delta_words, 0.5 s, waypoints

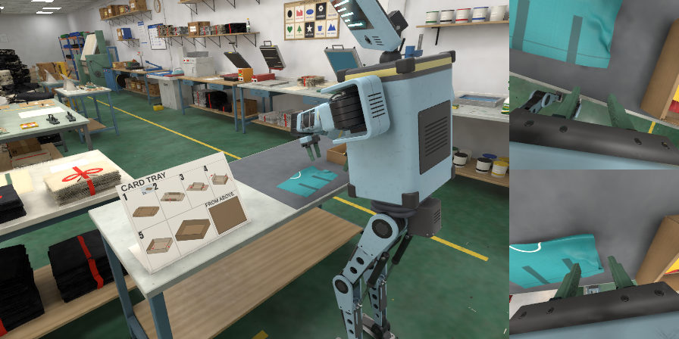R 293 597 1518, 28 93 -26, 68 0 74, 50. L 427 600 1377, -21 95 23, 68 -3 73, 50. Base. Camera 1474, -2 40 92, 100 5 0

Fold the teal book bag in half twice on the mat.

R right 1 tipaway 0 L left 27 down 19 away 42 tipnear 7 ccw 1 tipright 3 B500500500
